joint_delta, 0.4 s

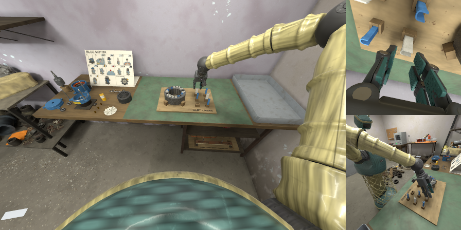R joints 126 31 34 95 -84 -42 64, 899 -255 108, 42 -6 -90, 14 99 0, 36. Torso joints 621. Base. Camera 129 -6 618, 67 -5 -74, -7 -100 0

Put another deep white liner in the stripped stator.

R501500500501500500500482
